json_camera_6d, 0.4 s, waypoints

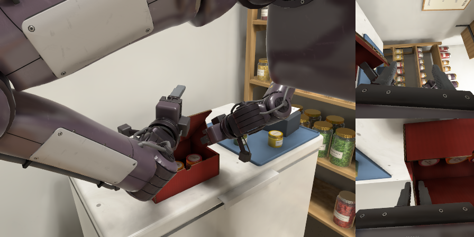R 94 65 841, -41 31 86, -83 26 -49, 16. L 5 -36 673, 26 -50 83, 4 -85 -53, 75. Base. Camera 1363, -6 -92 -40
{"right": {"position": [0.094, 0.065, 0.841], "rotation": [0.375, 0.914, -0.153, -0.833, 0.260, -0.489], "gripper": 0.016}, "left": {"position": [0.005, -0.036, 0.673], "rotation": [-0.965, -0.167, 0.204, 0.035, -0.850, -0.526], "gripper": 0.075}, "base": [0.000, 0.000, 0.000]}

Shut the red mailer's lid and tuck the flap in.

{"right": {"position": [0.106, 0.058, 0.820], "rotation": [0.367, 0.917, -0.158, -0.837, 0.252, -0.485], "gripper": 0.016}, "left": {"position": [0.005, -0.035, 0.673], "rotation": [-0.965, -0.161, 0.207, 0.031, -0.855, -0.517], "gripper": 0.076}, "base": [0.000, 0.000, 0.001]}
